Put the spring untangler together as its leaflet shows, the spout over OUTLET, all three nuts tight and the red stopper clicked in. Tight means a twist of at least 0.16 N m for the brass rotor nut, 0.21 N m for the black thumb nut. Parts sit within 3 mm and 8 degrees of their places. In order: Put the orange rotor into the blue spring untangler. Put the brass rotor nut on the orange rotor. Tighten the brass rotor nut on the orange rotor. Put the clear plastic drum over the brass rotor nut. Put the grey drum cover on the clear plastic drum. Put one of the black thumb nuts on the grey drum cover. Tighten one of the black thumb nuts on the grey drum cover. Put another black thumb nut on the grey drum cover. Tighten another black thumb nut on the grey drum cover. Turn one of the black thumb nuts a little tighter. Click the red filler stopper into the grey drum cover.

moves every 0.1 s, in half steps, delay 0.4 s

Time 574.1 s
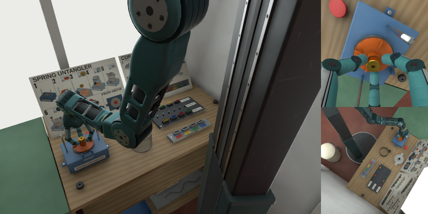C536 R417662414501600500557500418030t500477652i520512653m480512653e481601362

hold
hold
hold
hold
Rt500504501i495497500m505497500
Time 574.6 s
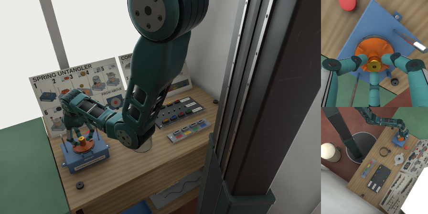C536 R417662414501600500562500421030t500477652i520512653m480512653e482601362

hold
R499500498500502500500t500505500m505497500
R499500498500504500500t500501500i499499500m505497500
R500500500500512500500t500507497i492496496m507496496
R500500500500526500500t500512494i485491492m514492492
R500500500500556500500t500513494
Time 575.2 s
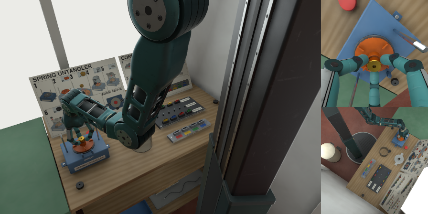C536 R417662414501600500562500421024t500479653i517510653m483510653e482601362

R500500500500588500500
R499500498500608500500
R499500498500618500500t500513494i485491491m515491491
R500500500500622500500t500515493i483490490m517490490
